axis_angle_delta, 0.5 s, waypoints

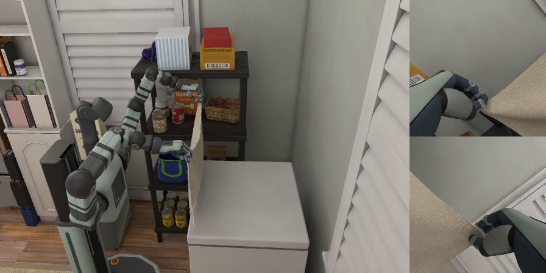R 452 -77 385, 50 8 -86, 85 14 51, 0, tips 14 41 101, 18 54 105, 4 52 104, -10 48 102. L 452 441 385, 45 -6 -89, -89 -4 -45, 0, tips 13 -41 101, 19 -45 104, 4 -46 104, -11 -42 102. Camera 641 -1144 1127, -9 85 -51, 100 9 -3

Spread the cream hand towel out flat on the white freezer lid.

right position: 0.0 0.0 0.0; thumb: 0.1 0.8 -0.3; index: -0.1 -1.0 -0.3; middle: 0.0 -0.3 -0.1; ring: 0.0 0.0 0.0
left position: 0.0 0.0 0.0; gripper: 0.0; thumb: 0.1 -0.8 -0.4; index: -0.2 0.8 -0.3; middle: 0.0 0.4 -0.2; ring: 0.0 -0.1 0.0
